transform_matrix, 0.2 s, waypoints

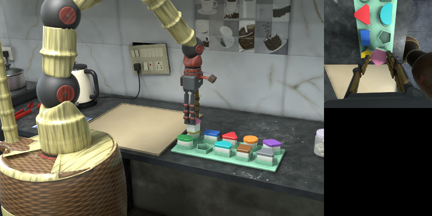R 520 -203 137, 0 2 -100, -99 -10 0, 57. Camera -730 -866 709, 79 51 -35, 53 -85 -5
matrix: 0.104 -0.995 0.002 0.520 -0.994 -0.104 0.017 -0.203 -0.017 -0.004 -1.000 0.137; gripper: 0.057

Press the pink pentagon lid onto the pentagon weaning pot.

matrix: 0.078 -0.997 -0.001 0.502 -0.997 -0.078 0.004 -0.250 -0.004 0.001 -1.000 0.127; gripper: 0.047
